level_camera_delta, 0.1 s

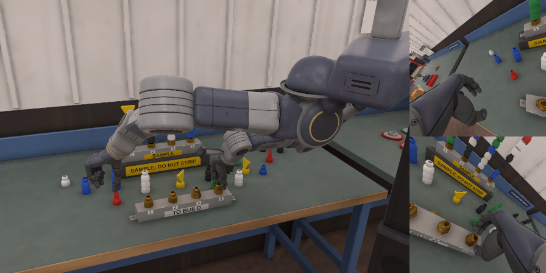R 62 630 1058, 0 100 2, -23 -2 97, 25, tips 4 26 123, 25 66 125, 7 66 125, -10 43 56, -22 42 51. L -265 542 889, -3 100 -1, 89 3 -46, 38, tips 15 -20 124, 23 -74 125, 6 -73 125, -10 -40 66, -21 -39 60. Base. Camera 1555, 1 40 92, 100 -2 0

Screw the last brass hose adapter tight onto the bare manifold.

R509470519500499499513t508494501i499506500m500507500r500498505l501497504 L517503562499508503501t501500500r500500499l500500500 B500500500
